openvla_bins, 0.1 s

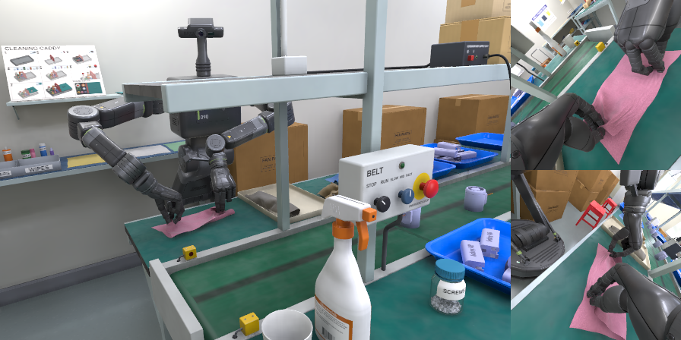R -273 161 1126, 5 96 27, 83 -19 53, 0, tips 12 42 125, 24 50 126, 6 57 126, -10 43 56, -22 42 51. L -120 132 1204, 5 96 27, -27 -25 93, 0, tips 18 -37 123, 24 -51 125, 7 -44 124, -10 -43 56, -22 -42 51. Base. Camera 461, -5 -96 -27

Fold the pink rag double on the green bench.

127 128 127 128 128 128 0 128 125 129 129 130 130 129 129 128 128 128 129 128 128 128 128 128 129 128 128 128 0 128 130 129 128 126 129 129 125 129 128 128 129 128 128 128 128 128 128
